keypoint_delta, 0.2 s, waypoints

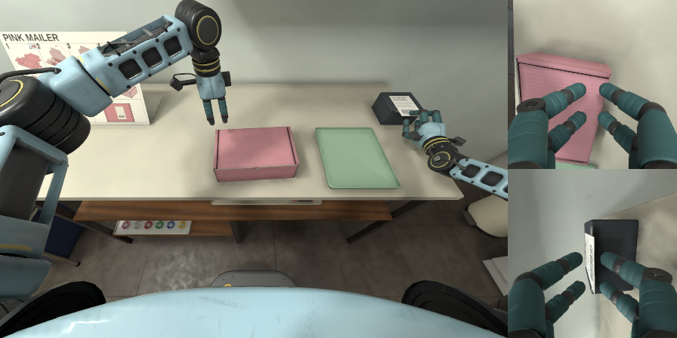R 556 440 503, 16 15 98, 0 99 -15, 18, tips 19 -18 130, 19 17 130, -19 16 130, -19 -16 130. L -105 365 425, 0 100 0, -24 0 97, 13, tips 19 15 131, 19 -15 131, -19 -15 131, -19 14 131. Base. Head 0 56. Camera 1280, 0 83 55, 100 0 0

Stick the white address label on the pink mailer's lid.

R500505521500501499500492501t500500501i500501501m500501501r500499501 L500500500499500504501500495t500500500i500500500m500500500r500500500 B500500500
